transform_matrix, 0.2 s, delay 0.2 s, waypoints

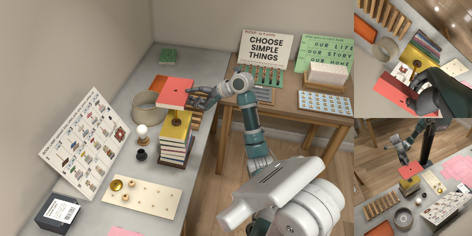R 518 -513 363, 97 26 0, 0 0 -100, 15, tips 15 33 124, 23 63 125, 6 62 125, -10 43 56, -22 42 51. Base. Camera 103 239 1054, 38 -61 -69, -85 -52 -1
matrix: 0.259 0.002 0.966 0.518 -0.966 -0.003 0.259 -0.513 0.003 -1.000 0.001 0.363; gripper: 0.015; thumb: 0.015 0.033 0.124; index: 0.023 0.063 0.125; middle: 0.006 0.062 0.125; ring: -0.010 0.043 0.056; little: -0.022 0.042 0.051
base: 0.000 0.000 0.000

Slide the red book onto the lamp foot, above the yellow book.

matrix: 0.263 0.001 0.965 0.517 -0.965 0.000 0.263 -0.515 0.000 -1.000 0.001 0.346; gripper: 0.000; thumb: 0.019 0.065 0.110; index: 0.021 0.045 0.118; middle: 0.005 0.046 0.117
